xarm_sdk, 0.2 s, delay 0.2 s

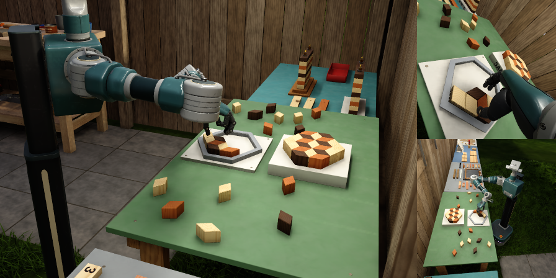R 474 -95 82, 0 1 -100, 99 -13 0, 49, tips 14 15 125, 23 79 126, 7 79 125, -10 40 62, -22 40 57. Base. Camera -20 -1319 650, 32 85 -41, 94 -35 1
arm.set_servo_cartesian([473.6, -94.5, 82.3, -179.9, -0.7, 82.3])
arm.set_gripper_position(435)
arm.move_thumb(14.5, 14.7, 124.6)
arm.move_index(23.5, 78.7, 126.0)
arm.move_middle(6.5, 79.1, 125.5)
arm.move_ring(-9.7, 40.1, 62.0)
arm.move_little(-21.8, 39.6, 56.9)
base.move(0.0, 0.0, 0.0)

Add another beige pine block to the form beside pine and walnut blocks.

arm.set_servo_cartesian([469.8, -226.3, 90.5, -180.2, -0.4, 88.5])
arm.set_gripper_position(439)
arm.move_thumb(14.5, 14.5, 124.6)
arm.move_index(23.3, 78.5, 126.0)
arm.move_middle(6.5, 79.4, 125.5)
arm.move_ring(-9.7, 40.1, 64.7)
arm.move_little(-21.0, 39.1, 59.1)
